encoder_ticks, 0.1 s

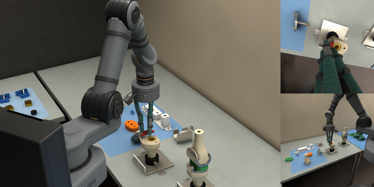R joints 14 -18 28 127 -6 30 -31, 505 -16 138, -1 1 -100, 44 -90 -1, 23. Torso joints 835. Base. Camera -777 -787 1081, 75 46 -47, 50 -86 -5
2208,1843,2367,3492,1975,2386,1694,23,835,0,0,2048

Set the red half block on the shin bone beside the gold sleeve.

2204,1847,2383,3496,1970,2361,1719,14,835,0,0,2048
